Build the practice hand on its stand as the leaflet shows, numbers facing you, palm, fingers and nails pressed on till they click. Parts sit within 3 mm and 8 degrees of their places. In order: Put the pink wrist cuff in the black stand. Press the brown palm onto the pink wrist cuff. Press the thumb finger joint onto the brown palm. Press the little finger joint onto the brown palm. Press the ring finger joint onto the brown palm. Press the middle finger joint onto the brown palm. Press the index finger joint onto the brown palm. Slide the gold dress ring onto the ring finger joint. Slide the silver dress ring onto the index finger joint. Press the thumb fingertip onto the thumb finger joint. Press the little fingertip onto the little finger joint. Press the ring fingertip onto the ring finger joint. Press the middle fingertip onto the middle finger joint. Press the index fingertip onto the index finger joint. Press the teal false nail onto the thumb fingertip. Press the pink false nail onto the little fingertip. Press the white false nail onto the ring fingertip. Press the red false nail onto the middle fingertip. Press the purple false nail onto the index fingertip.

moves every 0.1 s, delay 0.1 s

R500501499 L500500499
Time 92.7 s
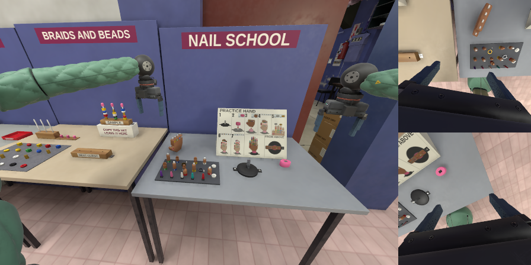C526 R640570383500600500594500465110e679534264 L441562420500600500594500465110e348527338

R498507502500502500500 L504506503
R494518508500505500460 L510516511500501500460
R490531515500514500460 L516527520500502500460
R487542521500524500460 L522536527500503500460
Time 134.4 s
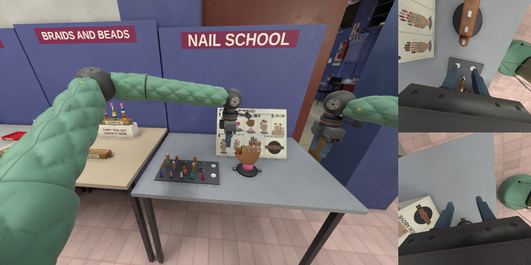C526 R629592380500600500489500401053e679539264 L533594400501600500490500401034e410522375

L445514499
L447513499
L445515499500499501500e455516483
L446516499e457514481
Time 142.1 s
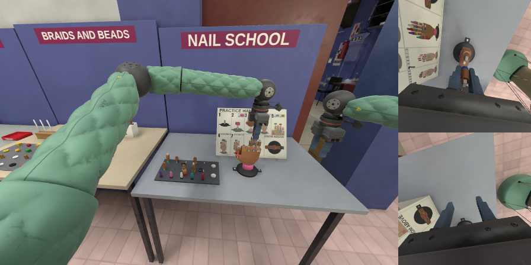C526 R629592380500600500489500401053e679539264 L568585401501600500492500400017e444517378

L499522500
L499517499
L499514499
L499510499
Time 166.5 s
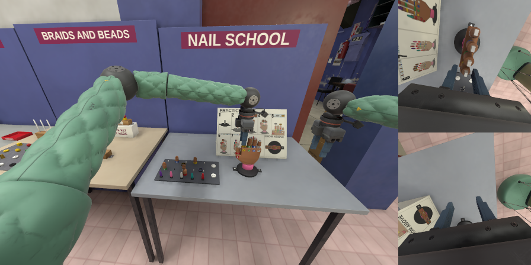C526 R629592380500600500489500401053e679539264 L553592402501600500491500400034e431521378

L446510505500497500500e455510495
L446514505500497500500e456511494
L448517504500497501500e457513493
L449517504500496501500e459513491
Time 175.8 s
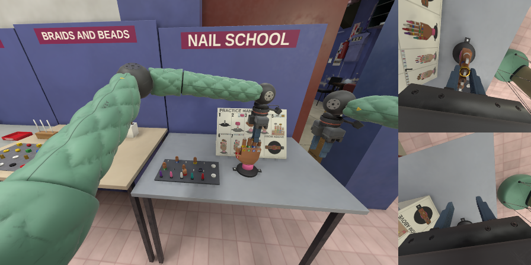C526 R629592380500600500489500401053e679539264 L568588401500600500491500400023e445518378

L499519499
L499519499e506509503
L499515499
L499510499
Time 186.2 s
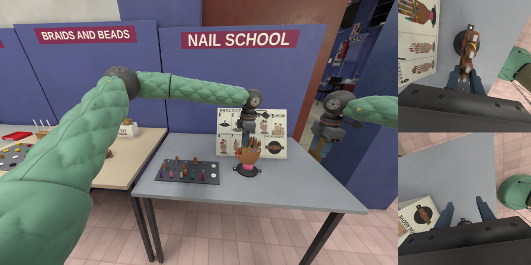C526 R629592380500600500489500401053e679539264 L556596402500600500491500400023e433521379

L499509499
L499505499
hold
hold
L499502499500500500511
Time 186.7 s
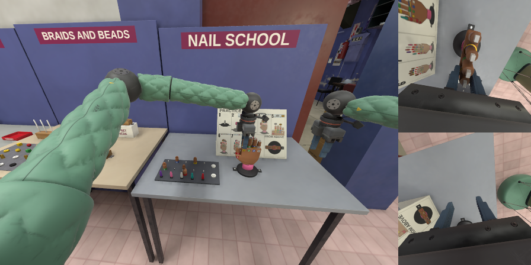C526 R629592380500600500489500401053e679539264 L556598402500600500491500400023e433522379

hold
hold
hold
L498500500
hold
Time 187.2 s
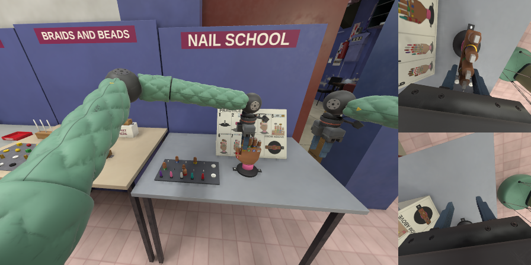C526 R629592380500600500489500401053e679539264 L556598402500600500491500400034e433522379

hold
hold
L499487499
L498474499e500491497
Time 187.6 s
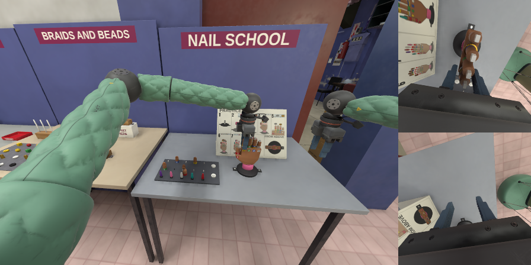C526 R629592380500600500489500401053e679539264 L556598402500600500491500400034e433522379

L491466498e493485494
L481468496500503500500e485488494
L467485495500512500500e470500496
L454506493500522500500e458512497
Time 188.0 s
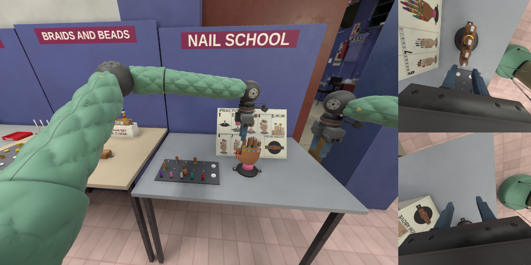C526 R629592380500600500489500401053e679539264 L551585401500600501487501401034e429517377

L448519493500529500500e453519497
L449521492500532500500e454521496
L451521492499532500500e456523495
L455522492499531501500e460523494
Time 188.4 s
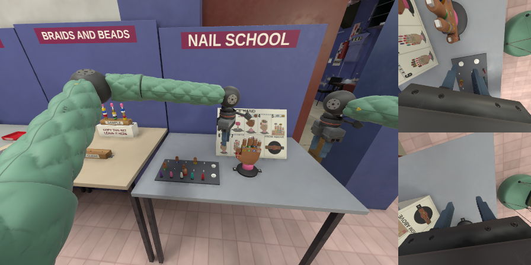C526 R629592380500600500489500401053e679539264 L530592398501600500447501415034e409523375

L456522493500532501500e462521492
L455522493500533500500e460520489
L455523493500532500500e459521487
L455525492500532500500e462521486
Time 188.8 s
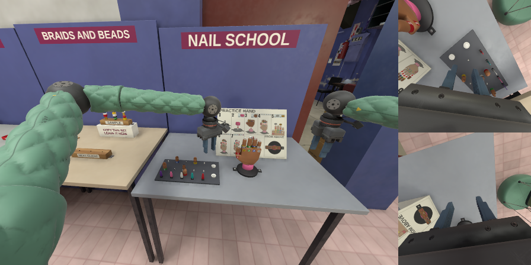C526 R629592380500600500489500401053e679539264 L511601395501600500414500450034e390532371

L455526492500532500500e462521484
L455526492500530500500e463521482
L458526493500527501500e465521482
L463524494500522501500e473516484
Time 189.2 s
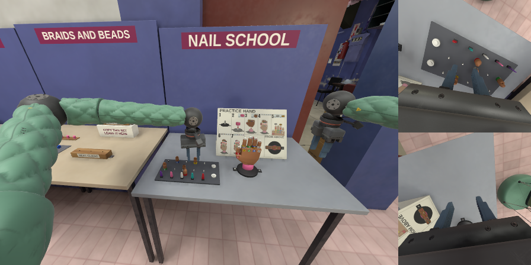C526 R629592380500600500489500401053e680539264 L492612392501600500400501493034e372541363

L475519496500513500500
L487513497500505500500
L496506498
hold
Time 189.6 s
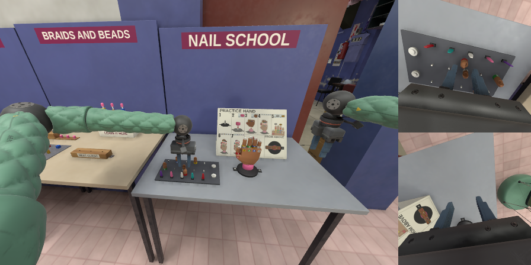C526 R629592380500600500489500401053e680539264 L483619391500600500401500510034e363546357

hold
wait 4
L502500499
hold
hold
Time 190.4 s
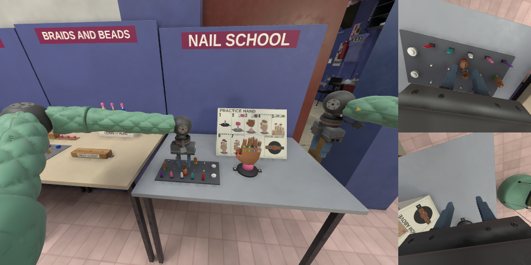C526 R629592380500600500489500401053e680539264 L483619391500600500400500510034e363546357

hold
L500510499
L500520499500499500500
L499525500
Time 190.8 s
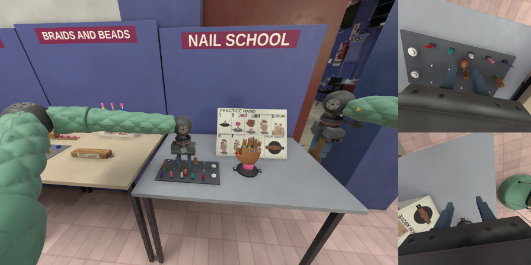C526 R629592380500600500489500401053e680539264 L483622391500600500400500510034e363548358

L499525499
L500519499
L500512499
L500505499
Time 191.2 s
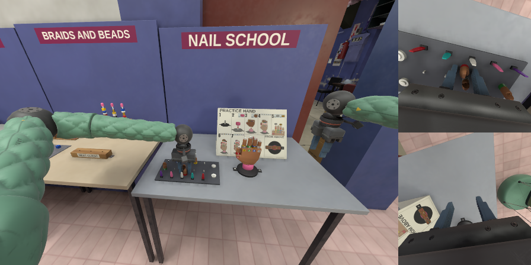C526 R629592380500600500489500401053e680539264 L483631391500600499400500509034e364551359

hold
L500500499501500500466
hold
hold
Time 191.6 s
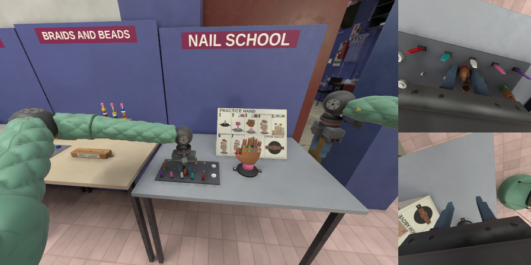C526 R629592380500600500489500401053e680539264 L483632391500600500400500509034e364551359

hold
hold
hold
L503488499e504492502
L508476500500498500500e508487504
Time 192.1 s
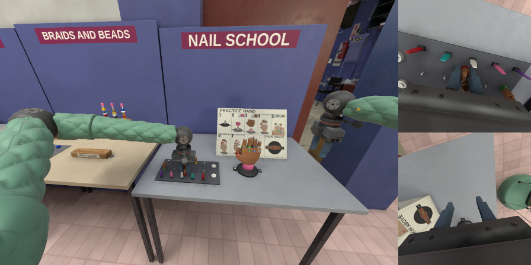C526 R629592380500600500489500401053e680539264 L483632391500600500400500509020e364551359

L521468503500489500500e518484511
L534467505500479500500e532483519
L542468506500473500500e539480522
L543470507500469500500e541480521
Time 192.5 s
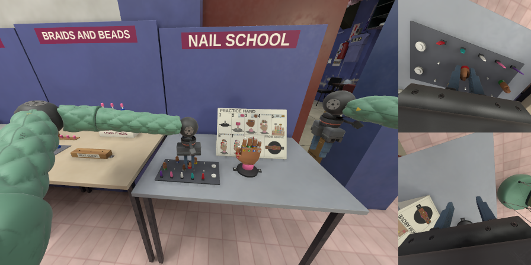C526 R629592380500600500489500401053e680539264 L494618393500600500401500488020e375542365

L542472506500468500500e541481519
L542474506500468500500e540481517
L541475506500468499500e541482515
L540476506501468499500e540483513
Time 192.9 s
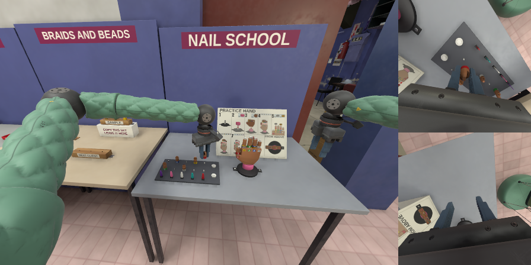C526 R629592380500600500489500401053e679539264 L510607395500600500414500449020e387536370

L540478506501468500500e542483512
L541478506500468500500e544483511
L544476507500467500500e546483510
L545477507500469500500e547483508
